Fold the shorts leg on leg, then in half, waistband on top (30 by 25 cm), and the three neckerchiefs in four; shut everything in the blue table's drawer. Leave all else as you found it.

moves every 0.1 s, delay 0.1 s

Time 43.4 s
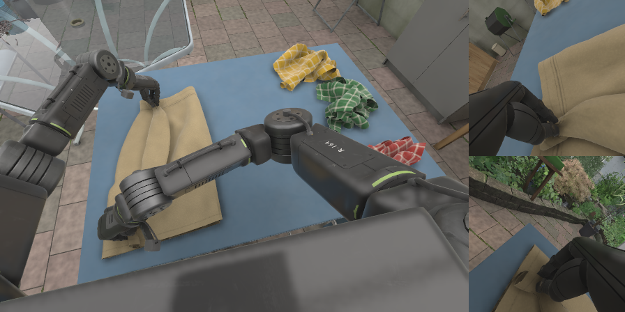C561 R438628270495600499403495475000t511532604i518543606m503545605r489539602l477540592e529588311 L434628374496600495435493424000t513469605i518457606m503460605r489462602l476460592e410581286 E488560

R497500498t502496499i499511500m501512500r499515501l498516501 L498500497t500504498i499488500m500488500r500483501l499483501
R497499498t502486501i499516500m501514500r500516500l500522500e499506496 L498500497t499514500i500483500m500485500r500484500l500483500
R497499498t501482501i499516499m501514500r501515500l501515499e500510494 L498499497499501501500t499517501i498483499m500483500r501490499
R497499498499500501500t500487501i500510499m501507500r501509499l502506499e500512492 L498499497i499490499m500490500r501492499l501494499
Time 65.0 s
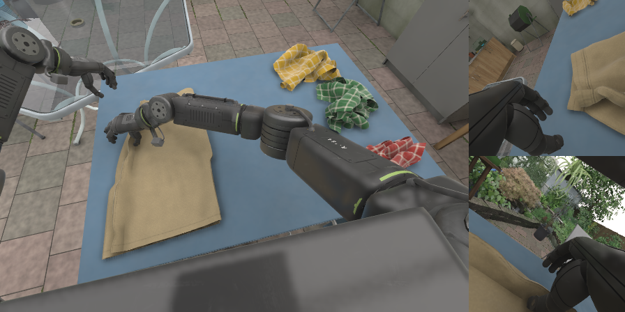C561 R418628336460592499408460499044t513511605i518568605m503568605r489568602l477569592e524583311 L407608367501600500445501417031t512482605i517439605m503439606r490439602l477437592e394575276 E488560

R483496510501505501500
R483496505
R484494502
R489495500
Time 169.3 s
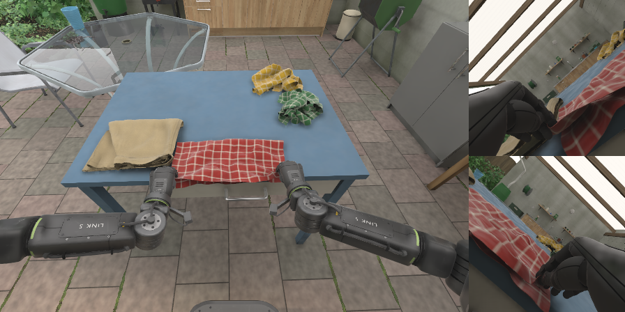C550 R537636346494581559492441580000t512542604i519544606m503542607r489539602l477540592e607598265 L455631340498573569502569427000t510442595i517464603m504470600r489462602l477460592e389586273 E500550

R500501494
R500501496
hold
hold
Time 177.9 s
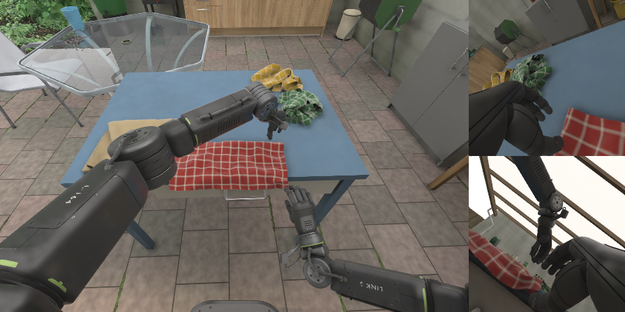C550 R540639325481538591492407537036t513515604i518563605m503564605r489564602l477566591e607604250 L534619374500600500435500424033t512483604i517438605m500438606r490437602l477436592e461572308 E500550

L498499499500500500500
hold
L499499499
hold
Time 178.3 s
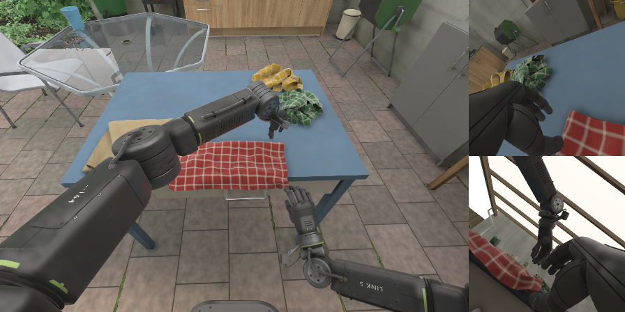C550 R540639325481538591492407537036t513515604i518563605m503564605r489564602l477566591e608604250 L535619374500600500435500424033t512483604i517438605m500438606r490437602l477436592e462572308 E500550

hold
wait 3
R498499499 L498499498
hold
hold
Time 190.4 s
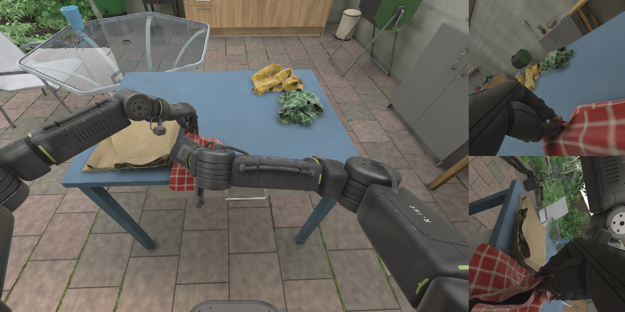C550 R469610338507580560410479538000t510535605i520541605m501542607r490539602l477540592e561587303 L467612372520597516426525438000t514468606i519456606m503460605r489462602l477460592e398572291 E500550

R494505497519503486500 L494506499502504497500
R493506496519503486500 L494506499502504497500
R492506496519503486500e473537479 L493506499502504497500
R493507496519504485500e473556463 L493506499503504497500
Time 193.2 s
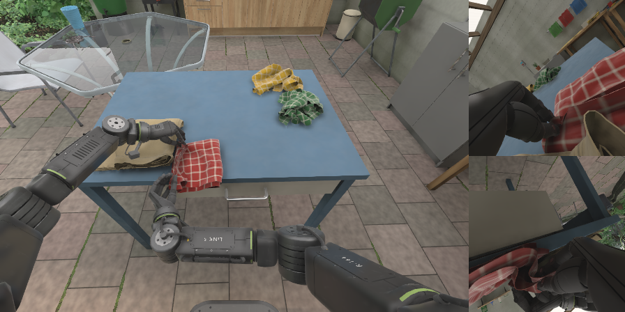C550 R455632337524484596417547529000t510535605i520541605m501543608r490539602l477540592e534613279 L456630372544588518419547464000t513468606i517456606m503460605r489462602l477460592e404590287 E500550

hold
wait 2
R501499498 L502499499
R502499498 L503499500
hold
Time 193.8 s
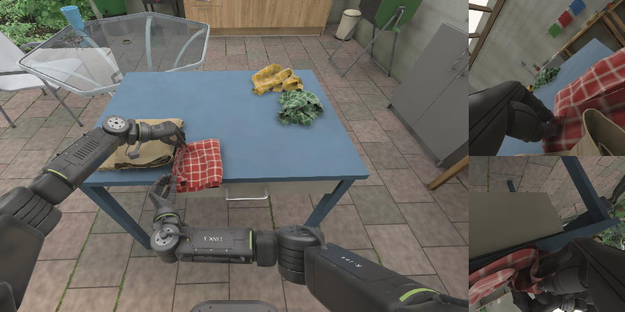C550 R454632336524485596417548529000t510535605i520541605m501543608r490539602l477540592e535613279 L456630372544588518419547465000t513468606i517456606m503460605r489462602l477460592e404590287 E500550

hold
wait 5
R500500498 L500499499500500501500
R499500498t504514495i497494498m502494496r499503500l499502501 L498498499499500502500t501484494i500509497m501501499r500497500l499497500
R498499498500500501500t503500499i498505500m501504498r499509501l498510501 L497498499499500503500t500497497i501496500m500491500r499490501l498490501
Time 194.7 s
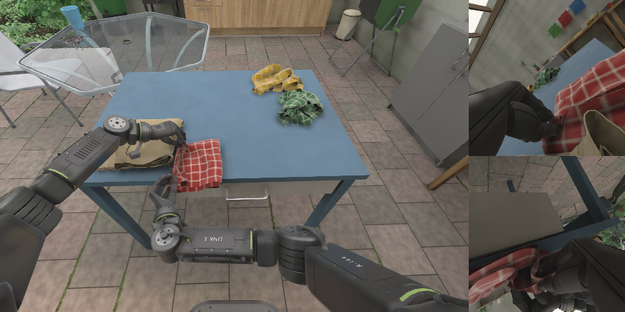C550 R455633336524485596417548529000t510535605i520541605m501543608r490539602l476540592e534613279 L456630372543588518419547465000t513468606i517456606m503460605r489462602l477460592e404589287 E500550

R497499498t503486500i499516501m502514499r499518502l500519500 L497498499499500503500t499510499i500487500m500486500r499484501l499481501
R497499498t504483499i499518501m501514499r500518500l501519499 L498499498499500503500t499513499i499484499m500483500r500485500l500484500
R497499498500500501500t502484499i499517499m502513499l502512499 L498498498499500503500t499513500i499485499r501491499l501491499e497494502
R497499499t500492500i499508499m501506499r501506499l501506499 L497498499499500503500i500493499r501493499l501495499e497492501
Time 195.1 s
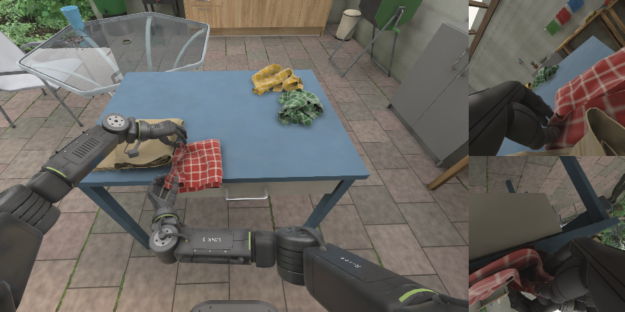C550 R453633336524485596417547529021t513523605i518556606m502557606r489557603l476560592e533613278 L455629372540590517418544464021t513477604i518444606m503444605r489445603l476442593e403588287 E500550

R498499499500500501500t500497500 L497498499499500503500t500502500i500499500l501497499
R498499499500500501500r500501500l500501500 L497499499499500503500
R498499498 L497499499499500503500
R497499498500500502500 L497498499499500503500
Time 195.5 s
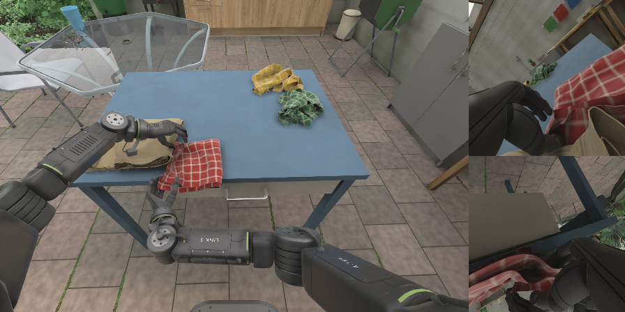C550 R452633336525485596416546529030t513518604i517561606m503560605r490561602l477563591e532613278 L453629372537591516416541463028t513481604i517440606m503440605r489440602l477439591e402586288 E500550

L497498498
R498499499 L498498498499500502500
hold
L501499499
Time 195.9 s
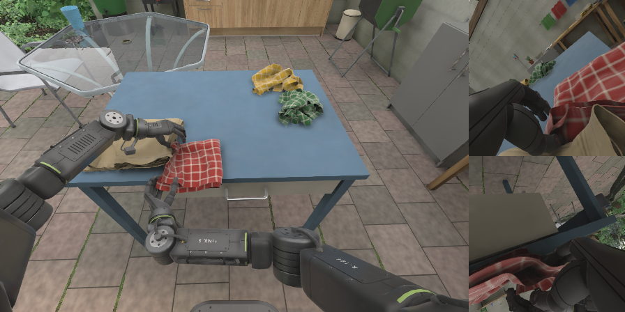C550 R451633336525486596415545529030t513518604i517561606m503561605r489561602l477563592e531613278 L452629372535592515415538463028t513481604i517441606m503440605r489440602l477438591e402585288 E500550

hold
hold
hold
R499499493500500502500 L498499499499499503500
R498499487500500504500 L495498500497499506500
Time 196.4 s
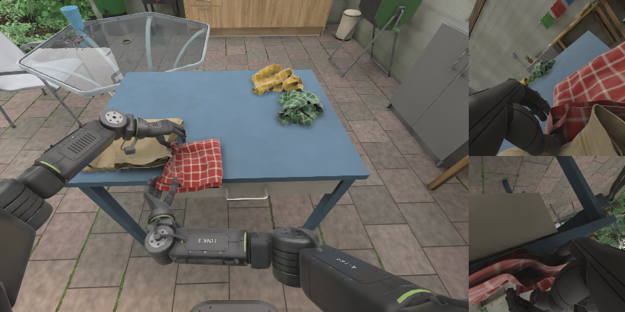C550 R451633336525486596415545529030t513518604i517561606m503561605r489561602l477563592e531613278 L452629372535593515415538463028t513481604i517441606m503440605r489440602l477438591e402585288 E500550

R496499480500500506500e498500499 L491496501496498510500
R496499476500500508500e498498501 L488494501494497513500
R498498476500500511500e498499500 L487493501494496513500
R500497477500501513500e499501498 L487490501494494512500
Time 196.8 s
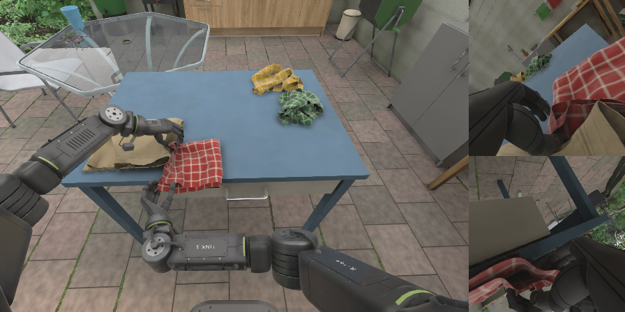C550 R450633330526488596412539528030t513518604i517561606m503561605r489561602l477563592e531613277 L449628372524597510413526459028t513481604i517441606m503440605r489440602l477438591e401580290 E500550

R503495478500503515500e500502497 L487486501495492509500
R505493479501504516500e501502498 L488481501496490507500
R508492482501504515500e504506494 L488477501497490505500
R509491485501503515500e507510488 L490475501498490505500
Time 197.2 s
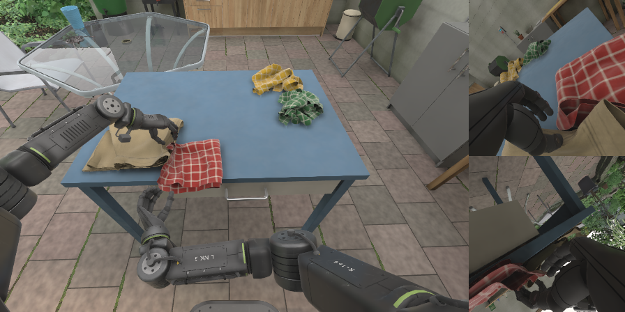C550 R451631323530492595408523531030t513518604i517561606m503561605r489561602l477563592e532614276 L444624373513599506415514450028t513481604i517441606m503440605r489440602l477438591e398575290 E500550

R510491488500503513500e509512485 L492475501498491504500
R510491491500503511500e508511486 L495477500499493503500
R508494495 L497484500499495502500
R505496497501501503500
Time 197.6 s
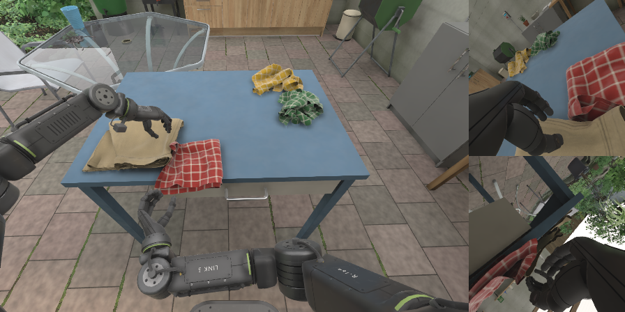C550 R454629319534497594407510534030t513518604i517561606m503561605r489561602l477563592e534618272 L441616374508600506420510441028t513481604i517441606m503440605r489440602l477438591e395570289 E500550

hold
hold
hold
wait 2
R500500499499499503500t500495500i500505500m500506500r500506500l500505500 L501499498500501500500t500505500i500495500m500495500r500495500l500495500
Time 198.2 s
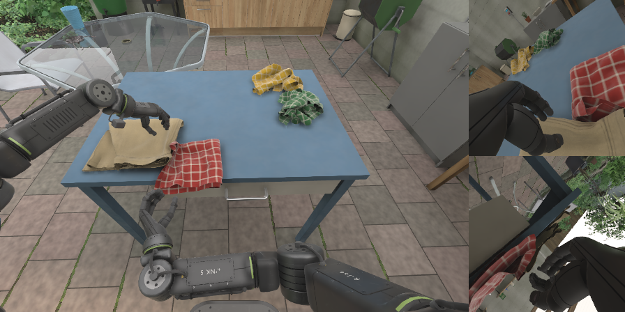C550 R454628319535497594407509535030t513518604i517561606m503561605r489561602l477563592e535618271 L440615374507600505420509440028t513481604i517441606m503440605r489440602l477438591e395570289 E500550

R500500499497499505500t500490500i500510500m500510500r500510500l500510500e503504494 L502499498t500509500i500491500m500491500r500491500l500491500
R501500499496498508500 L503499498500502500500
R501499498495497509500e506507489 L504499497500502501500
R501500498494497511500e507508487 L504499497500502501500
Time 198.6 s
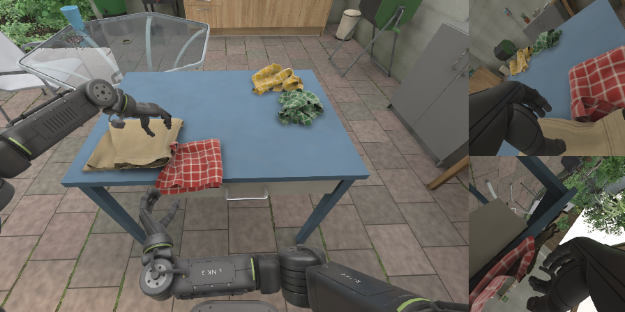C550 R454628319533503594406503533049t513509604i517570606m503570605r489570602l477573592e536619270 L441615373507600505419509442045t513489604i517432606m503432605r489432602l477430591e395570289 E500550

R500500499494497511500 L504499497500502501500
R500500499493496513500 L504499497500503501500
R501500499493496513500 L504499497499503501500
R501501499492496514500 L504500497499503501500
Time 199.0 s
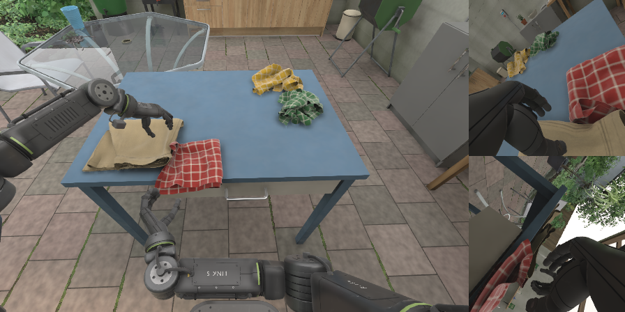C550 R454629318528515595405492529050t513508604i517571606m503570605r489571602l477573592e539621267 L442615373506600504418508444046t513490604i517432606m503431605r489431602l477430591e396570290 E500550

R501501499492496515500 L505500496499503501500
R501500499492496516500 L505500496500503501500
R501501499492495516500 L505499496500503501500
R500501499491495516500 L505500496500503501500
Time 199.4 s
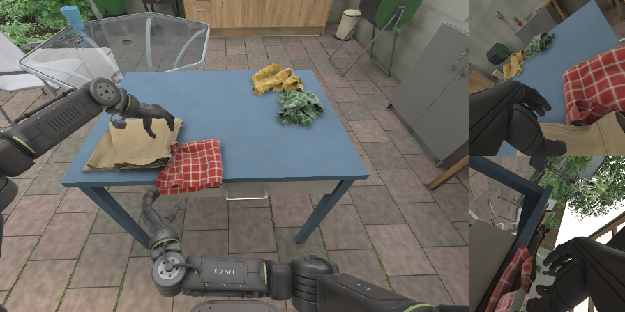C550 R453630318519528594406478526050t513508604i517571606m503570605r489571602l477573592e542622266 L443616372505600504416507447046t513490604i517432606m503431605r489431602l477430591e396570290 E500550

R500501499491495517500 L505500496499503501500
R500501499490495518500 L505500495499504501500
R501501499490495518500 L506500495499504501500
R501502500490495518500 L506499495500504501500
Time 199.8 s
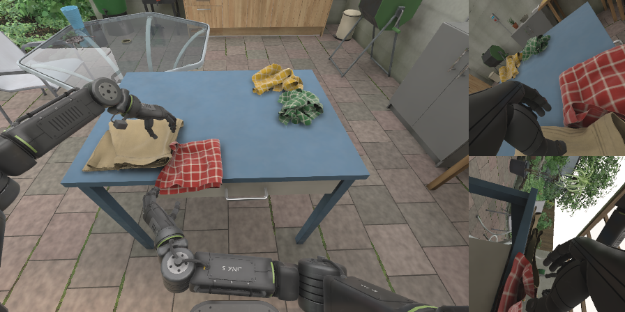C550 R453631318507541591410462524050t513508604i517571606m503570605r489571602l477573592e546623265 L444616371504600502413505450046t513490604i517432606m503431605r489431602l477430591e397570290 E500550

R501502500490495518500 L506500496500504501500
R501503500490495518500 L506500496500503501500
R501503500490495519500 L505500496499503501500
R500503500492495519500e511501498 L506500495499503501500
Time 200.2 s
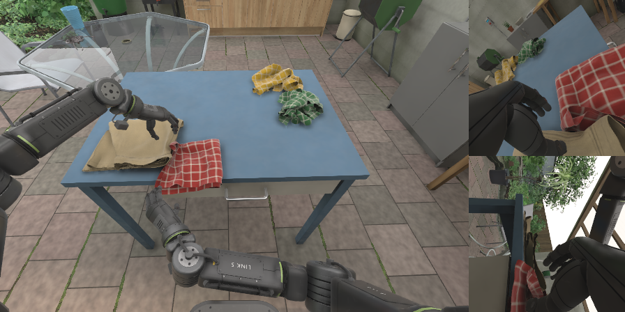C550 R452632318492551586419447524050t513508604i517571606m503570605r489571602l477573592e550624264 L446616370504600502412504454046t513490604i517432606m503431605r489431602l477430591e397570291 E500550

R500503500494496519500 L505500495500504501500
R500503501496497519500 L506501495500504501500
R500504501498499519500 L505501495500503501500
R500505501499499519500 L505501495500503501500
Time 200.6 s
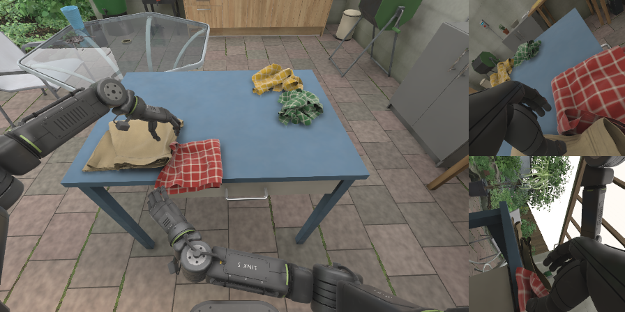C550 R451634319478553582431432525050t513508604i517571606m503570605r489571602l477573592e552625262 L447617368503600501410503457046t513490604i517432606m503431605r489431602l477430591e398570291 E500550

R499505501499500519500 L505501495500503501500
R499504502499500518500 L505501496500503501500
R499504503499500518500 L506501496499503501500
R499504504500500517500 L505501496499503501500
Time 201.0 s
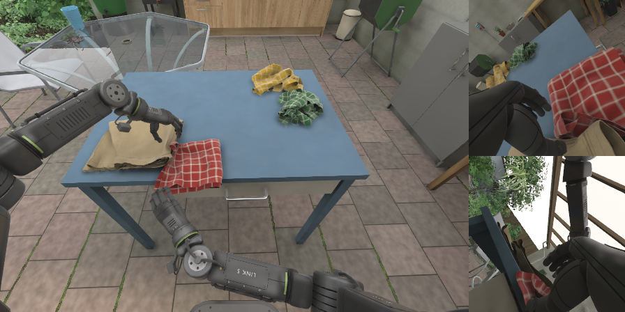C550 R451635320467548581447419526050t513508604i517571606m503570605r489571602l477573592e551625260 L449617367501600501408502460046t513490604i517432606m503431605r489431602l477430591e398570291 E500550

R499504504500500517500 L505501496
R499504503500500516500 L505501496500503500500
R499503503500500515500 L505501495
R499503503500500514500 L505501496500503500500
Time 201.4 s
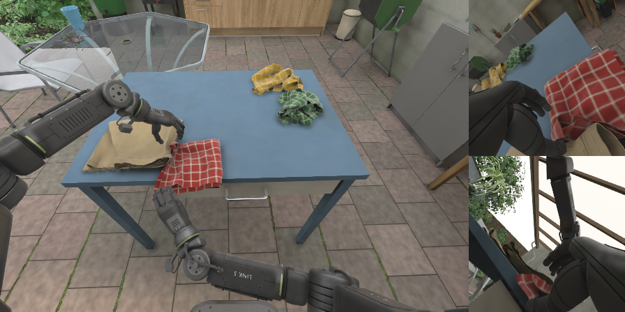C550 R450637321459541582463411526050t513508604i517571606m503570605r489571602l477573592e549625261 L450618366501600500407501463046t513490604i517432606m503431605r489431602l477430591e398571292 E500550

R499503504499500514500 L504501496
R499504504499500513500 L504501497500502501500
R499503503499500512500 L503501496500502501500
R499503503500500510500 L503501497
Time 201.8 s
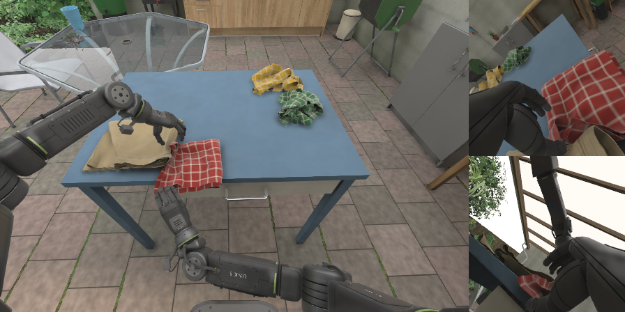C550 R449638322453535581477406527050t513508604i517571606m503570605r489571602l477573592e546624263 L451619365501600500406501466046t513490604i517432606m503431605r489431602l477430591e399571292 E500550

R500501502500499509500 L503500497
R500501501 L503500498500501500500
hold
hold
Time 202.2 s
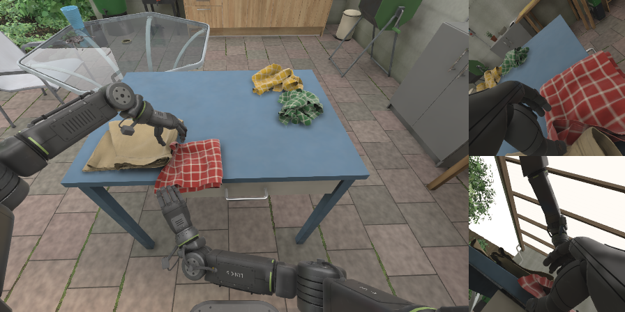C550 R449638323450531581484405527050t513508604i517571606m503570605r489571602l477573592e544623264 L452619365500600500406500467046t513490604i517432606m503431605r489431602l477430591e399571292 E500550

hold
R500499503 L500502499
R500499509e496495511 L500506499
R499500515e494491517 L500509499
R499500519e493490518 L500512500
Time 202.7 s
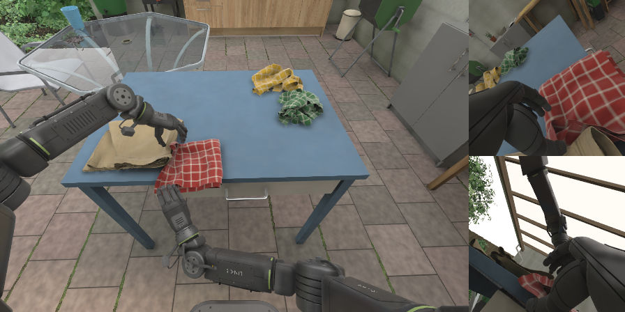C550 R448639326450531581484405527050t513508604i517571606m503570605r489571602l477573592e543622267 L451621365500600500406501467046t513490604i517432606m503431605r489431602l477430591e399572292 E500550

R499500520e491491515 L499513500
R499499520500501500500e491493512 L499513500
R500499518 L499511499
R500499515 L500510499
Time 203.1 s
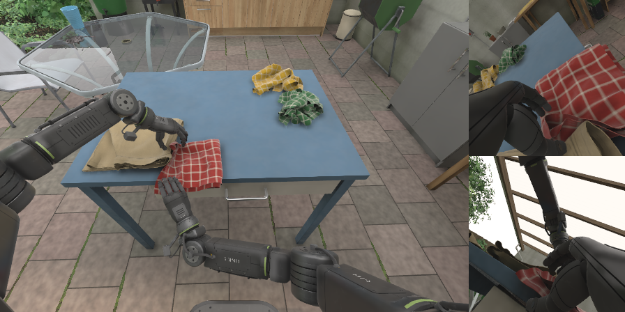C550 R448639332450531581484405527050t513508604i517571606m503570605r489571602l477573592e541619271 L451625365501600500406501467046t513490604i517432606m503431605r489431602l477430591e400574292 E500550

R500499510
L501503499
hold
R501499499
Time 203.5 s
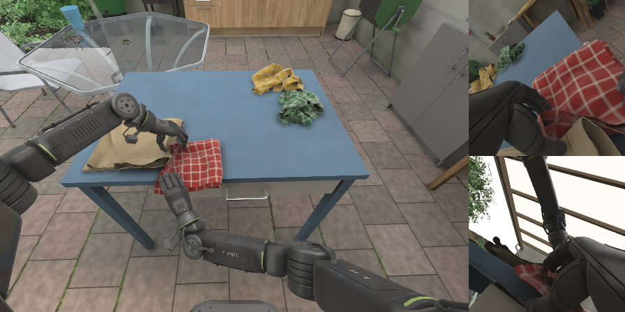C550 R448639335451531581484405527050t513508604i517571606m503570605r489571602l477573592e539618272 L451627365500600500406500467046t513490604i517432606m503431605r489431602l477430591e400575292 E500550

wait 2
Rt500506500i500496500m500495500r500495500l500494500 Lt500494500i500505500m500505500r500505500l500506500
hold
R501498499t500506500i500496500m500495500r500495500l500495500 Lt500494500i500505500m500505500r500505500l500506500
Rt500504500i500495500m500495500r500495500l500495500 Lt500496500i500506500m500505500r500505500l500506500
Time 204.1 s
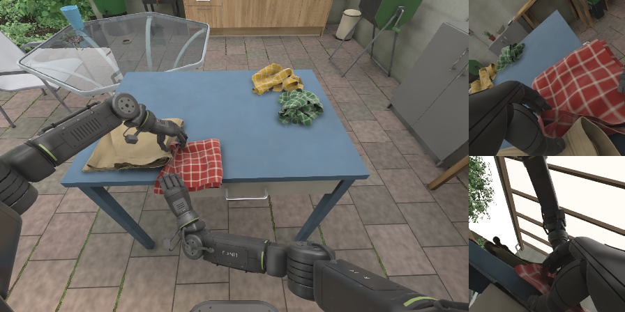C550 R448639335451531581484405527040t513513604i517567606m503566605r489566602l477567592e540618272 L451627365500600500406500467035t513484604i517437606m503436605r489436602l477436591e400575292 E500550

Rt500504500i500495500m500495500r500495500l500495500 Lt500496500i500506500m500505500r500505500l500506500
Rt500504500i500494500m500495500r500495500l500495500 Lt500496500i500506500m500505500r500505500l500506500
Rt500504500i500494500m500495500r500495500l500495500 Lt500496500i500506500m500505500r500505500l500505500
Rt500504500i500494500m500495500r500495500l500495500 Lt500496500i500506500m500505500r500505500l500505500
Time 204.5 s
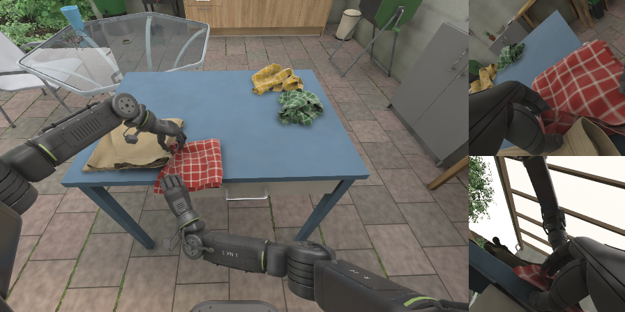C550 R448638335451531581484405527029t513518605i517560606m503559605r489560602l477561592e540618272 L451627365500600500406500467024t513480604i517444606m503443605r489442602l477443591e400575292 E500550

Rt500504500i500494500m500495500r500495500l500495500 Lt500496500i500507500m500505500r500505500l500505500
Rt500504500i500494500m500495500r500495500l500495500 Lt500496500i500507500m500506500r500505500l500505500
Rt499505500i500494500m500495500r500495500l500495500 Lt500496500i500507500m500506500r500505500l500505500
Rt499505500i500493500m500495500r500495500l500495500 Lt500495500i500507500m500506500r500505500l500505500
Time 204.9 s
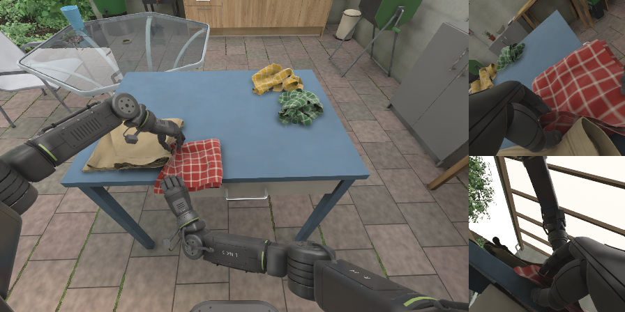C550 R448638335451531581484405527017t513523605i517553606m503553605r489553602l476554592e540618272 L451627365500600500406500467012t513475605i517452606m503450606r489449602l477449591e400575292 E500550

Rt500505500i500493500m500495500r500495500l500495500 Lt500495500i500507499m500506500r500505500l500505500
Rt500505500i500493500m500495500r500495500l500495500 Lt500495500i500507498m500506500r500505500l500505500
Rt500505500i500493499m500494500r500495500l501495500 Lt500495500i500506498m500506499r500505500l500505500
Rt500505500i500492498m500494500r500495500l501494500 Lt499494500m500506500r500505500l500505500
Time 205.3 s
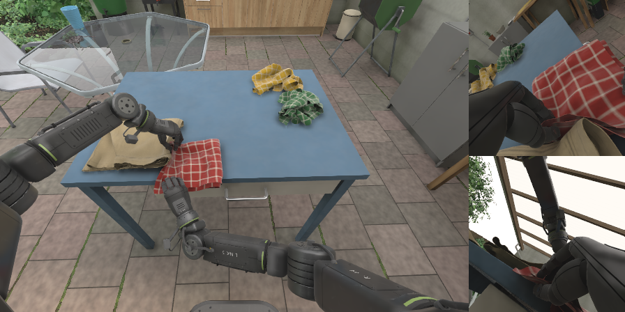C550 R448638335451531581484405527004t513529605i517544606m503547606r489547602l476548592e540618272 L451627365500600500406500467001t513471605i518459605m503457606r489455602l476456592e400575292 E500550

Rt500505500m500494500r500495500l500494500 Lt500493499m500506499r500506500l501505500
Rt500506500m500494500r500495500l500495500 Lt500492499r500505500
Rt500507499m500494499r500494500l500496500 Lt501490497i499504498m500503498
Rm500497498 Lt501484495i499508497m501504498
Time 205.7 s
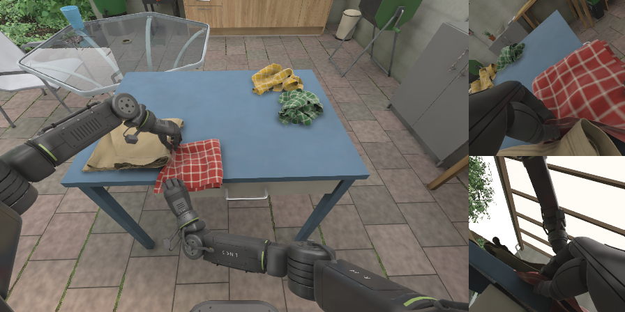C550 R448638335451531581484405527000t513530606i518542606m503542607r489541603l477541592e540618272 L451627365500600500406500467000t512470606i518458605m503459606r489461603l477460592e400575292 E500550

Rt501513496i500493497m500495497 Lt502479492i499511496m501506497
Rt502519494i499490496m501494497
Rt502520492i498488495m501493496
R501499499m501493496
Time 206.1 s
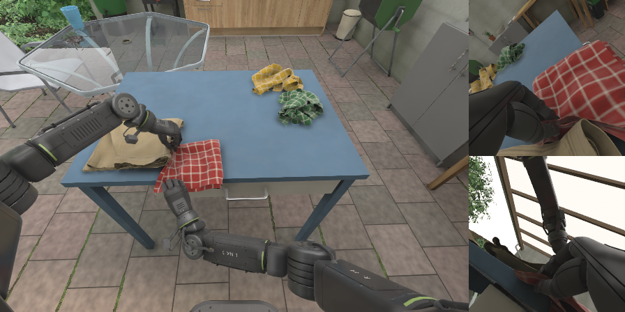C550 R448638335451531581484405527000t512532606i517543606m503542607r489539603l477540592e540618272 L451627365500600500406500467000t513468605i522460605m504459606r489461602l477461592e400575292 E500550

L502499499
R501498499
hold
R501498499
